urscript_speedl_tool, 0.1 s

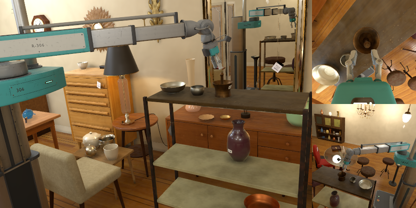R 270 243 1338, 30 95 8, 31 -2 -95, 34. Camera 385, -3 29 96, 100 9 0

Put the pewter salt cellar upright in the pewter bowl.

speedl(in_tool([-0.118, -0.072, -0.010, -0.15, -0.55, -0.06]), a=5)
rq_move(131)
